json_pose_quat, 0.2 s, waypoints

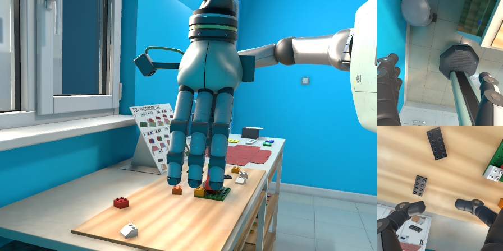R 532 -582 126, 5 -1 -100, -25 97 -3, 44, tips 0 -32 129, 23 102 129, 0 30 131, -23 103 129. L 394 289 279, 0 0 -100, 0 -100 0, 126, tips 0 76 145, 23 -74 147, 0 -74 147, -23 -74 147. Base. Camera 332 716 373, 20 -97 -12, -98 -20 5
{"right": {"position": [0.532, -0.582, 0.126], "rotation": [0.022, -0.127, 0.992, -0.010], "gripper": 0.044, "thumb": [0.000, -0.032, 0.129], "index": [0.023, 0.102, 0.129], "middle": [0.000, 0.030, 0.131], "ring": [-0.023, 0.103, 0.129]}, "left": {"position": [0.394, 0.289, 0.279], "rotation": [0.001, -1.000, 0.000, 0.001], "gripper": 0.126, "thumb": [0.000, 0.076, 0.145], "index": [0.023, -0.074, 0.147], "middle": [0.000, -0.074, 0.147], "ring": [-0.023, -0.074, 0.147]}, "base": [0.000, 0.000, 0.000]}

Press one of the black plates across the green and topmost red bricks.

{"right": {"position": [0.555, -0.612, 0.105], "rotation": [0.014, -0.019, 1.000, -0.010], "thumb": [0.000, -0.031, 0.129]}, "left": {"position": [0.395, 0.289, 0.279], "rotation": [0.000, -1.000, 0.000, 0.001]}}
